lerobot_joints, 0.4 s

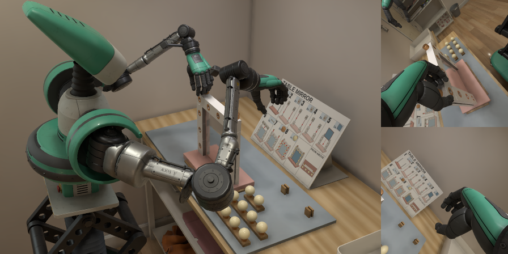R joints 80 53 -46 113 58 -79 28, 556 -176 418, 33 -1 -94, 89 33 31, 37, tips 15 21 124, 21 73 126, 4 72 126, -13 73 121, -27 75 109. L joints 69 46 -34 90 100 -101 -49, 491 211 325, 2 0 -100, -1 100 0, 33, tips 15 -23 124, 21 -71 126, 4 -71 125, -12 -72 121, -27 -74 109. Torso joints 264. Base. Camera -149 -1183 1026, 35 80 -49, 91 -41 -2
{"right_j1.pos": 80.3, "right_j2.pos": 52.7, "right_j3.pos": -45.6, "right_j4.pos": 112.9, "right_j5.pos": 57.8, "right_j6.pos": -79.0, "right_j7.pos": 28.1, "right_grip.pos": 38, "right_thumb_x.pos": 15.1, "right_thumb_y.pos": 20.9, "right_thumb_z.pos": 124.4, "right_index_x.pos": 20.6, "right_index_y.pos": 72.8, "right_index_z.pos": 125.7, "right_middle_x.pos": 4.3, "right_middle_y.pos": 72.1, "right_middle_z.pos": 125.6, "right_ring_x.pos": -12.9, "right_ring_y.pos": 72.5, "right_ring_z.pos": 121.4, "right_little_x.pos": -27.4, "right_little_y.pos": 74.6, "right_little_z.pos": 108.8, "left_j1.pos": 68.6, "left_j2.pos": 45.9, "left_j3.pos": -33.7, "left_j4.pos": 89.9, "left_j5.pos": 99.8, "left_j6.pos": -101.3, "left_j7.pos": -49.3, "left_grip.pos": 35, "left_thumb_x.pos": 15.3, "left_thumb_y.pos": -22.6, "left_thumb_z.pos": 124.5, "left_index_x.pos": 21.2, "left_index_y.pos": -71.0, "left_index_z.pos": 126.0, "left_middle_x.pos": 4.2, "left_middle_y.pos": -70.5, "left_middle_z.pos": 124.9, "left_ring_x.pos": -12.5, "left_ring_y.pos": -72.2, "left_ring_z.pos": 121.4, "left_little_x.pos": -27.2, "left_little_y.pos": -73.7, "left_little_z.pos": 109.2, "t1.pos": 264.1, "forward.pos": 0.0, "left.pos": 0.0, "turn_left.pos": 0.0}

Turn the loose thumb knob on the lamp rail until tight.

{"right_j1.pos": 80.4, "right_j2.pos": 52.7, "right_j3.pos": -45.6, "right_j4.pos": 113.2, "right_j5.pos": 57.7, "right_j6.pos": -79.2, "right_j7.pos": 28.3, "right_grip.pos": 38, "right_thumb_x.pos": 14.8, "right_thumb_y.pos": 21.2, "right_thumb_z.pos": 124.8, "right_index_x.pos": 20.6, "right_index_y.pos": 72.7, "right_index_z.pos": 125.8, "right_middle_x.pos": 4.3, "right_middle_y.pos": 72.0, "right_middle_z.pos": 125.6, "right_ring_x.pos": -12.9, "right_ring_y.pos": 72.4, "right_ring_z.pos": 121.4, "right_little_x.pos": -27.3, "right_little_y.pos": 75.1, "right_little_z.pos": 109.7, "left_j1.pos": 71.5, "left_j2.pos": 42.7, "left_j3.pos": -35.3, "left_j4.pos": 83.8, "left_j5.pos": 94.7, "left_j6.pos": -98.6, "left_j7.pos": -46.0, "left_grip.pos": 35, "left_thumb_x.pos": 15.2, "left_thumb_y.pos": -22.7, "left_thumb_z.pos": 124.5, "left_index_x.pos": 21.1, "left_index_y.pos": -71.1, "left_index_z.pos": 126.1, "left_middle_x.pos": 4.0, "left_middle_y.pos": -71.1, "left_middle_z.pos": 125.6, "left_ring_x.pos": -12.6, "left_ring_y.pos": -72.1, "left_ring_z.pos": 121.5, "left_little_x.pos": -27.2, "left_little_y.pos": -73.9, "left_little_z.pos": 109.2, "t1.pos": 264.1, "forward.pos": 0.2, "left.pos": -0.1, "turn_left.pos": 0.0}
